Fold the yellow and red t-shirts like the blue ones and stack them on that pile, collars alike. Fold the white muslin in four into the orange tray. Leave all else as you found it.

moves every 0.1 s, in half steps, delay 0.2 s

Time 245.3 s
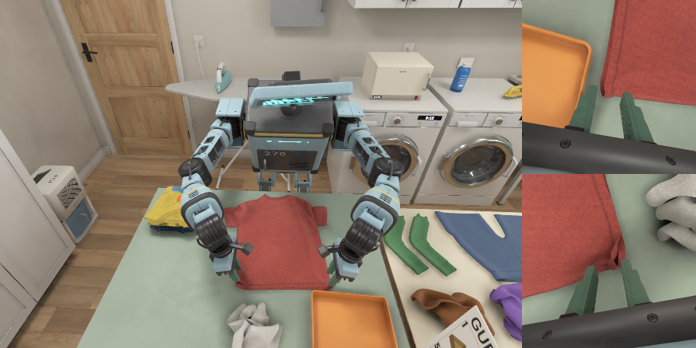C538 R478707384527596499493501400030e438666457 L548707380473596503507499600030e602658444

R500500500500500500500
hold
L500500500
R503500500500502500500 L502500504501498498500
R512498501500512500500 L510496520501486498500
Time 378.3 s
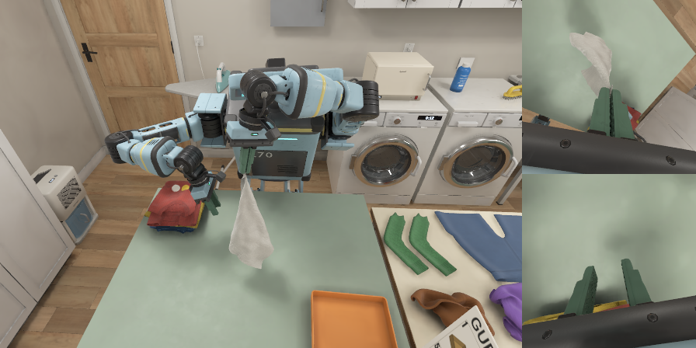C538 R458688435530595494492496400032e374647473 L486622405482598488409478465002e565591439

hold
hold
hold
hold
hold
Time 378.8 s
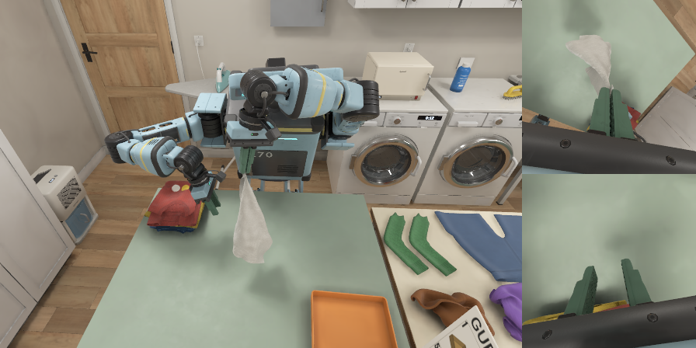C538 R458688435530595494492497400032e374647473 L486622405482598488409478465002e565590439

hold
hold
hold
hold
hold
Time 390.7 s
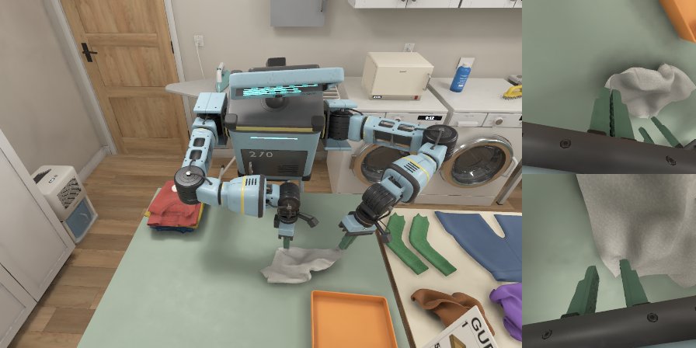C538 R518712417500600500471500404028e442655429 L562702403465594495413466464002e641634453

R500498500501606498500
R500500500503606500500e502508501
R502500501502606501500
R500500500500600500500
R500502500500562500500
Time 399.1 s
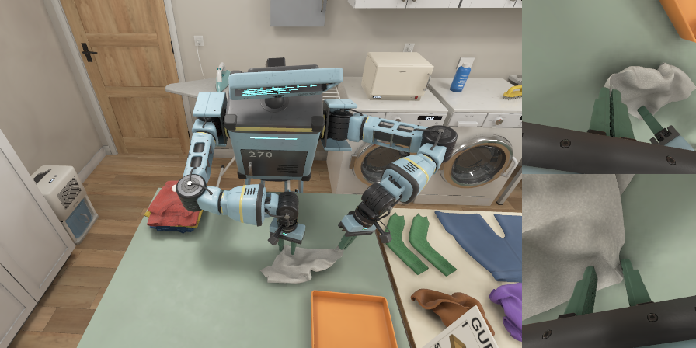C538 R519720414503600499408503538025e442665430 L562702403466594495413466464002e641635453

R504504498
hold
hold
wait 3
R503504500500500500492
R504504498500500500490
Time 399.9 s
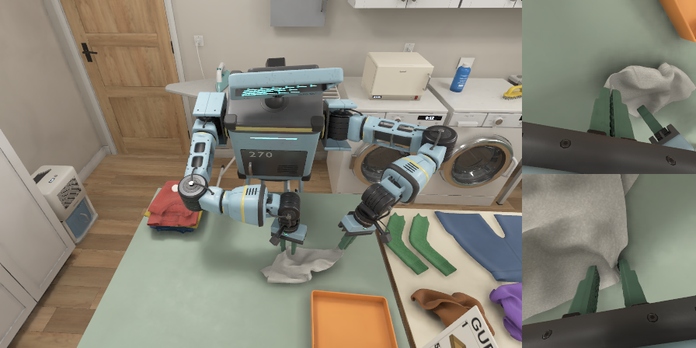C538 R520720414502600500408502538026e443664430 L562702403466594495413466464002e641635453

R504504498500500500495
R503504500500500500493
R503504500
R504504498502500501497
R506504499e507494498
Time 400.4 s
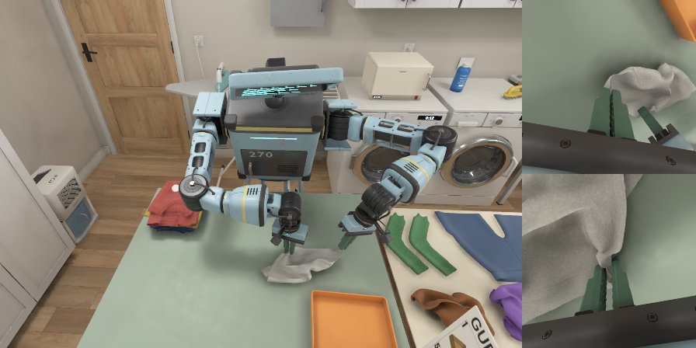C538 R520719413502600499408503538009e444664430 L562702403466594495413466464002e641635453

R507504498
R507504498
hold
R503504500
hold
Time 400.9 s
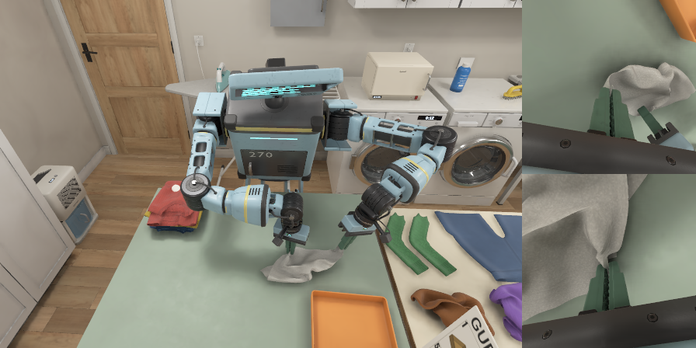C538 R522719413502600499408502538003e446663430 L562702403466594495413466464002e641635453

hold
R498488499500504497500 L497490498497510500500
R494472498501508496500 L494482495494518498500
R490464497501510496500 L491476495491522498500
R490464497501508496500 L490476497493522499500
R491462498501508496500 L492478497493522499500
R490460497501510496500 L492478497493522499500
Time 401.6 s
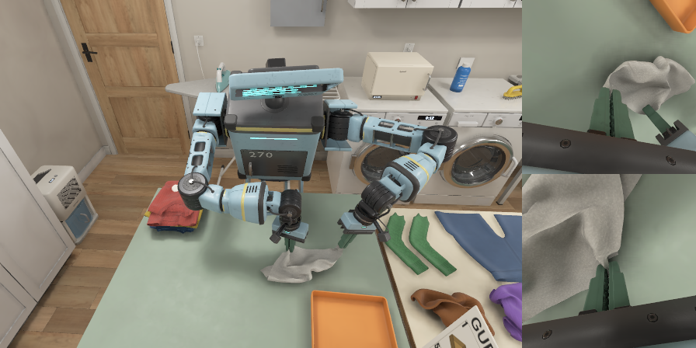C538 R521715413504600500409504542003e443662430 L561698403466594495409466475002e640634453

R485458493501514493500 L488472496490524500500
R479456491501514493500 L484468495490526500500
R475454490501516493500e469476501 L479466494490528500500
R476454489501516493500 L479466494490528500500
R476454489501516493500 L481464495490528500500
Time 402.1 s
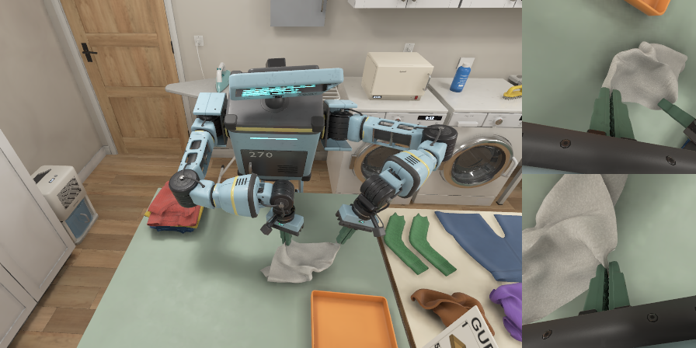C538 R517704411509600499415508551003e437658430 L558691402465594495406465499002e639633451

R476456489499516494500 L482466497490528500500
R476454489499516494500 L482466494487528500500e489484491
R476454489501516493500 L482466494490528500500e487484490
R476454489501516493500 L479464494490528500500e486484489
R475458490502516494500 L481468495490528500500e487488490
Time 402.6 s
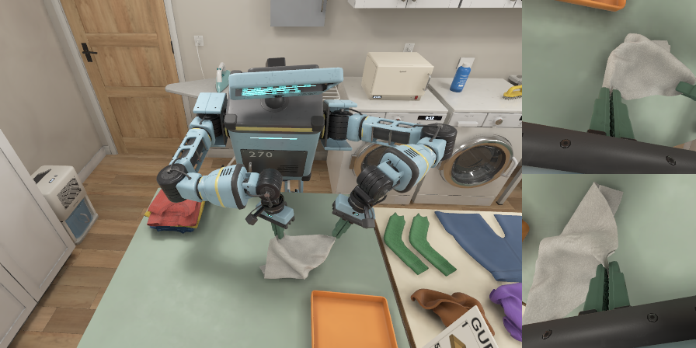C538 R510691408515599497424514564003e429653430 L553682400464593495410466527002e636629448

R476450489501516493500 L481464495489528501500
R476454489501516493500 L481466495490526500500
R476454489501516493500 L482466494490526500500
R476454489501516493500 L481464493488528499500
R470454487501518493500 L475464493487530500500
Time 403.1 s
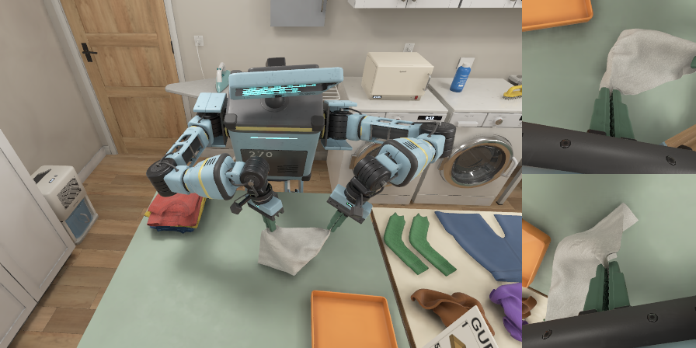C538 R504679406521598495436518574003e422648432 L548672399463593496420470552002e632626445

R464454487503518492500 L469462491487530500500
R460454487503518492500 L466460489487530500500
R461454485503518492500 L466460489484528501500
R463454486503518492500 L466462489484528501500e474478488
R463454486503516492500e471478515 L466460489484530501500
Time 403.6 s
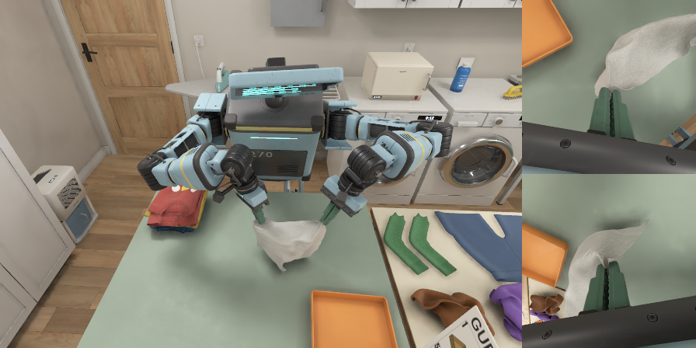C538 R495666402527596493450521584003e415644434 L540662397461592496438478575002e626622441

R461454488503516492500 L466460489486530499500
R463454486503518492500 L465460490487530500500
R463456486503518492500 L465462490487530500500
R463454486502518491500 L467460490484530501500
R463454486502518491500 L467460490484530501500
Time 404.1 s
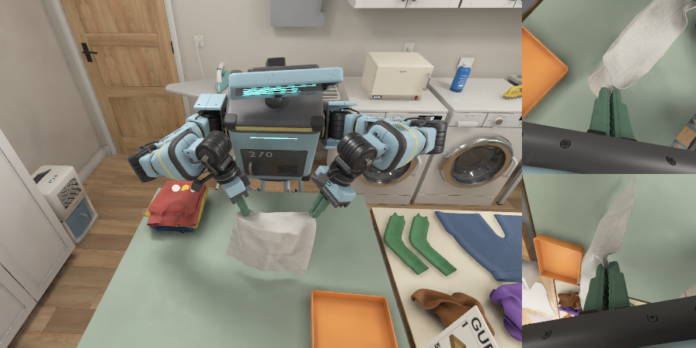C538 R485654399533594491465521591003e409639438 L531651394460591494461489591002e618617437

R461454488505518491500 L467460490484528501500
R461454485505518491500 L466462489486528499500
R463458486503516492500 L467464490487528500500
R478474493501510496500 L479476494492518501500
R494492498 L494492498
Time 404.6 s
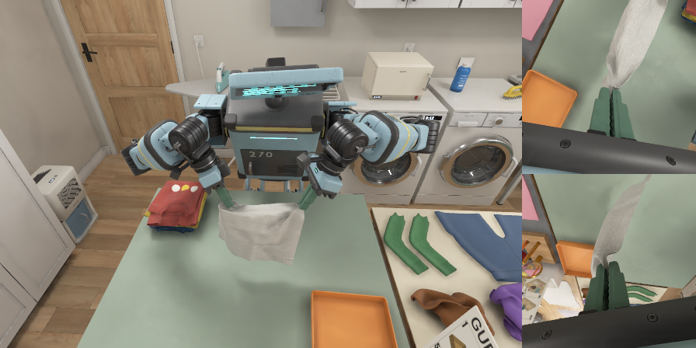C538 R475641395539591488483520596003e404635441 L522641391458590493487502599002e609614433

hold
hold
hold
hold
hold
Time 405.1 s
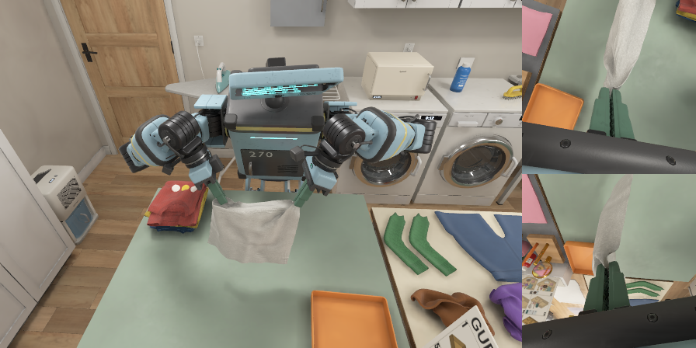C538 R472638394540591486488520597003e403633442 L520638390457590493495506600002e606613432

R500500500
hold
hold
hold
hold
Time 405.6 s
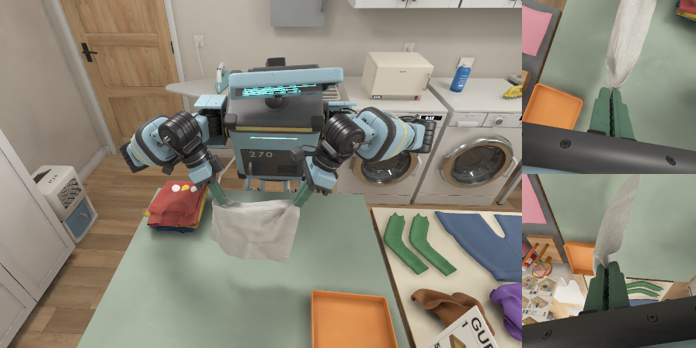C538 R472638394540591486488520597003e403633442 L520638390457590493495506600002e606613432

hold
hold
hold
hold
hold
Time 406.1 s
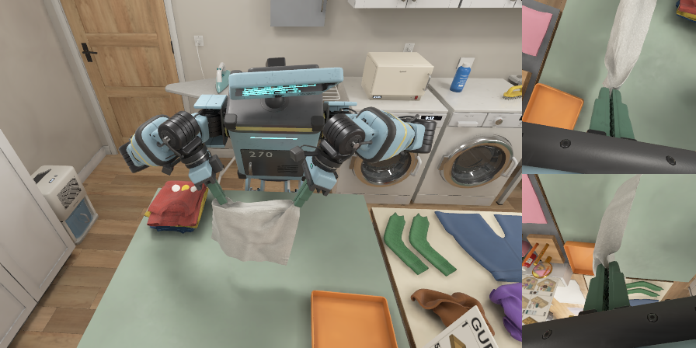C538 R472638394540591486488520597003e403633442 L520638390457590493495506600002e606613432

hold
hold
hold
hold
hold
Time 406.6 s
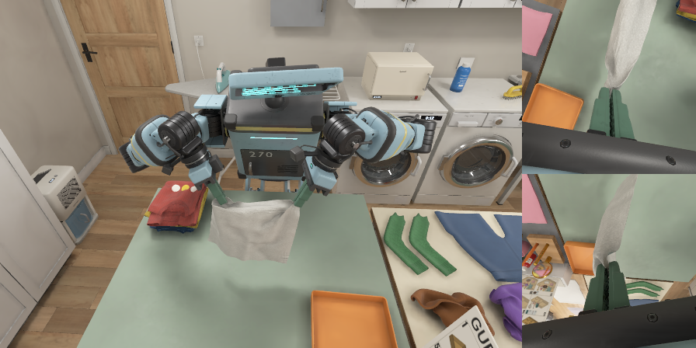C538 R472638394540591486488520597003e403633442 L520638390457590493495506600002e606613432

hold
hold
hold
hold
hold
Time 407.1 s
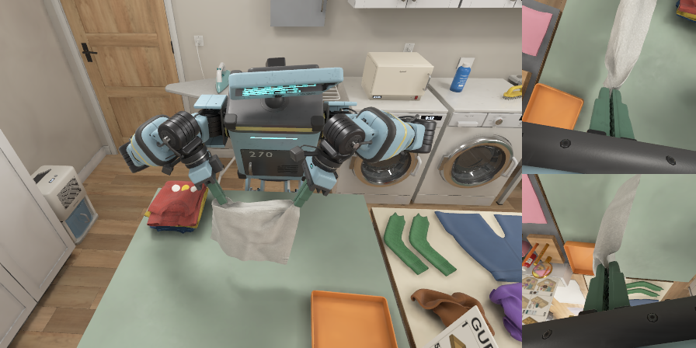C538 R472638394540591486488520597003e403633442 L520638390457590493495506600002e606613432

hold
hold
hold
R492510481498502503500 L500510480495504496500
R484520462496502505500 L499520462491508493500e482498494
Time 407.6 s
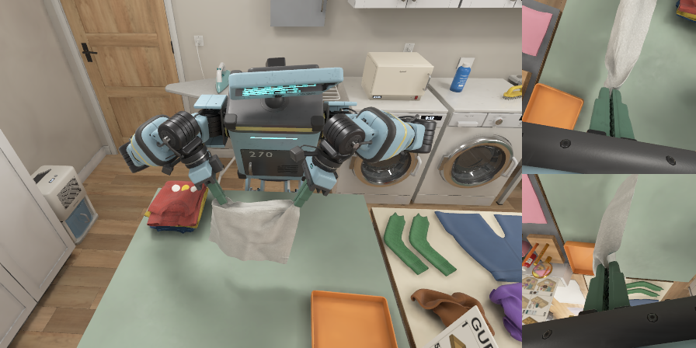C538 R472638394540591486488520597003e403633442 L520638390457590493495506600002e606613432

R480526454495502506500 L500526452489508491500
R480526457494502505500 L498524453488508493500
R484532465494502505500 L499532462489508494500
R486542472496502505500 L500542470492508494500
R487546475498502506500 L502546474493510492500
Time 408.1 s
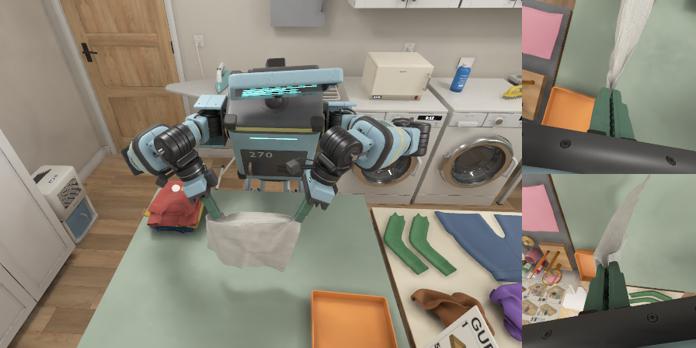C538 R468643384536592482488524596003e404635441 L519643380462591488502514599002e602614430

R487546477 L502546478493510492500
R492542497499500504500e491514505 L502544497494508495500
R498542516e480514513 L503542515495506496500
R502538527 L506540525498506496500
R500542530500502503500 L505542529498506496500e518510503
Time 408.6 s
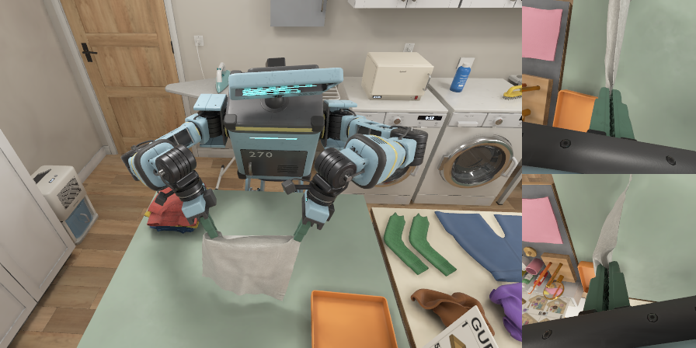C538 R466655380532593480488525596003e403640441 L519655376465593485512520597002e601619427

R499542537501500506500 L506540538498506496500e522504507
R502544547501498506500 L507544546498504496500
R504544554502496504500 L507546553499504494500
R503546555502496504500 L508548555501504496500
R503546555 L508546555501504496500
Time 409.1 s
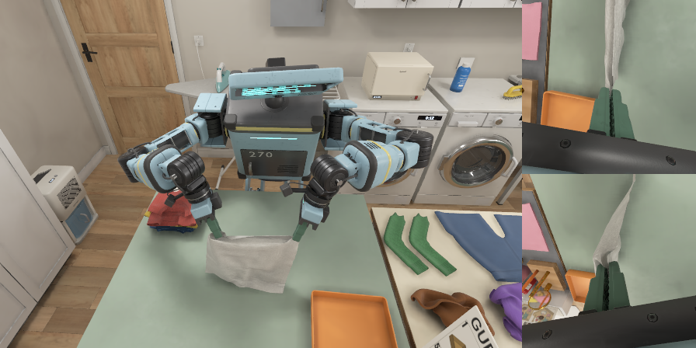C538 R467667390530593480486524596003e397645445 L520667386467593485517521596002e606622428

R504546554501498506500 L507546553501504496500
R504546554501496506500 L506546555499506494500e514506505
R503546555502496504500 L508546555499506494500e514504505
R501544554502496504500 L507544553501504496500e510508503
R502540552502496504500 L505542552504504495500e507508501
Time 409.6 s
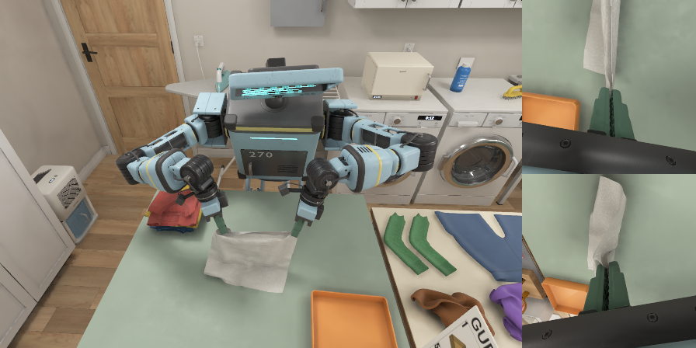C538 R468680404527595482482523596003e391652450 L521679400470595486523521595002e611626430

R504542551505498504500 L508542552504504495500
R504540551505498504500 L508540552502504497500
R504540551503496502500 L507540553502504497500
R504540551503496502500 L505540552504504495500
R502540552505498504500 L506540550504504495500
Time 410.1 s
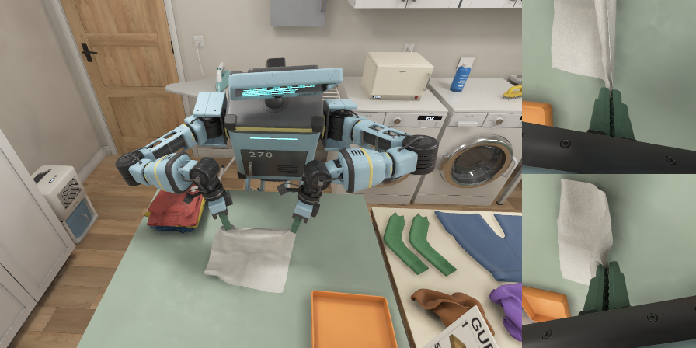C538 R469691417525596485479521595003e387657455 L522691413473596489527519594002e614629430

R502538550505498504500e493510512 L506540548
R501522531 L504524531501502498500
L503508512
hold
hold
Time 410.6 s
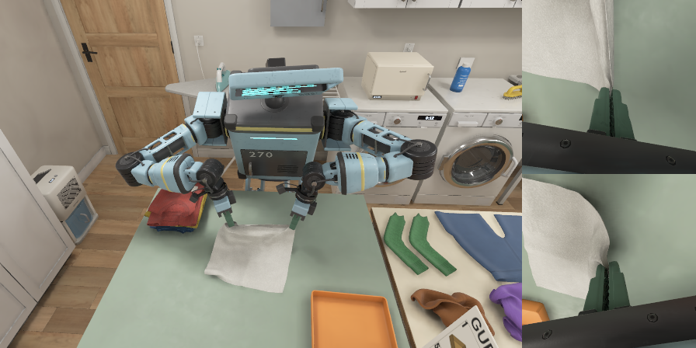C538 R470699428524596488476518595003e385661458 L523699424474596491530517594002e614633430

hold
R498512496510504500500 L497506490508494499500
R499526492520508497500 L494512478517488498500
R500532490524508498500 L490514470518486499500
R500528490524508498500 L490512470517488498500
R497520488523512500500 L492510468517490498500
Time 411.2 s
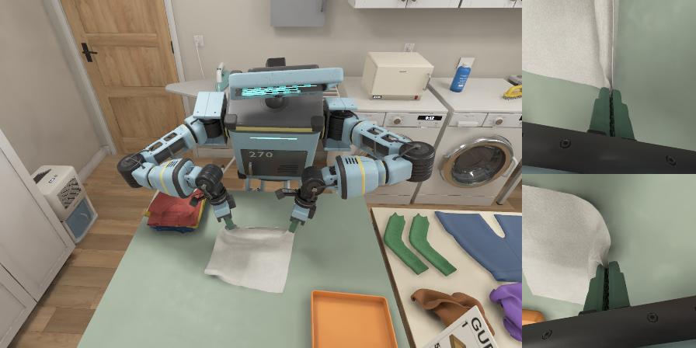C538 R470703427524597496480509597003e386662458 L522701421475597497525509596002e612634429

R492512481522514502500 L490506464515490497500e480504490
R492508478522514502500 L488506463514490498500e471504488
R490508477520514500500 L487508462514490498500
R492510478520514500500 L489508461514490498500
R493508477522514502500 L489506461514492498500
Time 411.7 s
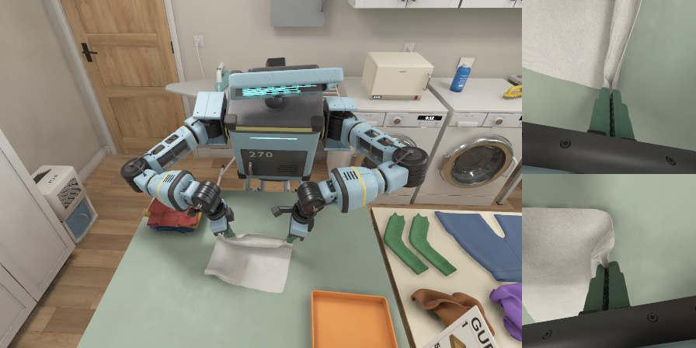C538 R469707422524596514491488599003e390664455 L519703411476597509516495599002e607637426

R490508477520514503500 L488510460515492497500
R488508476520512503500 L489514459514490495500
R488510476522512504500 L487514457514490495500
R491510475521512506500 L486512459514492495500
R490510474521514506500 L486512459514492495500e453510489
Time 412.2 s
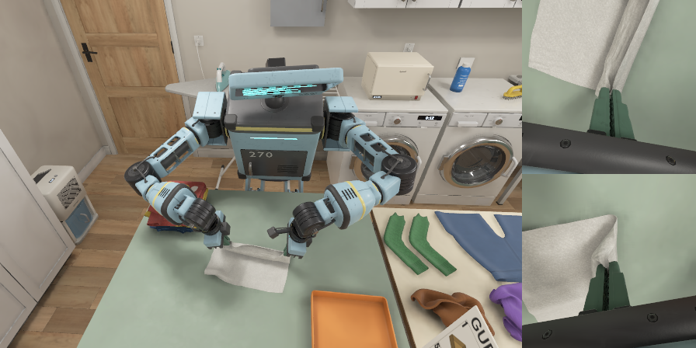C538 R466709416525592529503469595003e394666451 L516706401478595521507480598002e599641423

R488510476521514506500 L487514457514492495500
R490512477522516507500 L487516457514492495500
R490514474524518511500 L489520459512492494500
R491514473526518512500e538494474 L489522459512494494500
R491514475523518510500e534484473 L491520463511494496500
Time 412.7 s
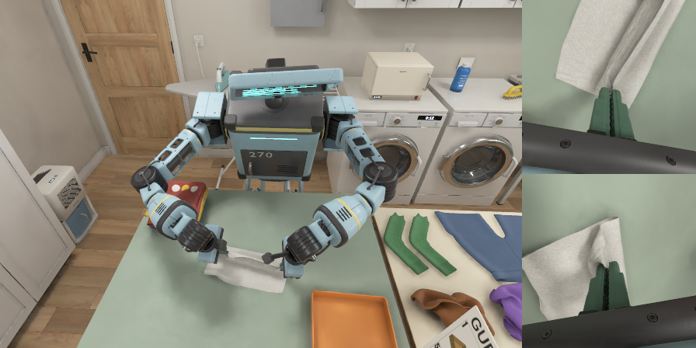C538 R464711409525586544518451585003e401667446 L512709390479592532499467594002e585646419

R494508485512512507500e519490485 L496512476
R498504496505504504500e509498495 L499504492
R499500502
hold
hold
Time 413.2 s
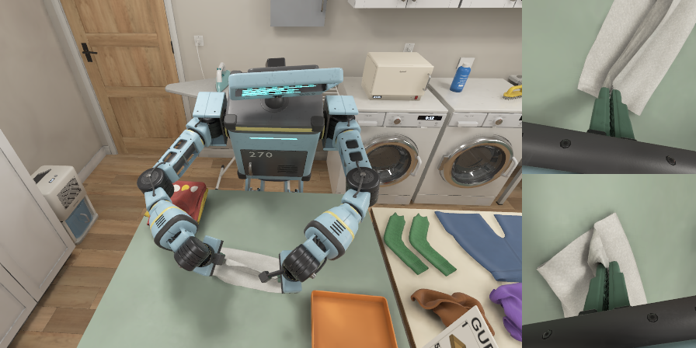C538 R463713404525581553530442575003e408665441 L510713383480590537496461592002e573650419

hold
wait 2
R498506499500498500500 L500506497501500498500
R498510496503498500500 L499512494
R498514493504498501500 L498516493503500500500
R499512494504498501505 L501514493503500500506
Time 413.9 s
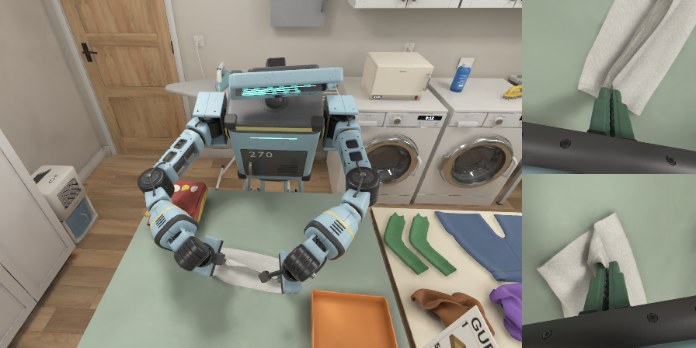C538 R463714404525581553530442575003e409665440 L510713383480590538495461592002e573651419

R497510498 L499508494
R498502499500500500508e501492496 L500500497500502500507
L498498499
R501498498500500500507 L498498499500500500507
hold
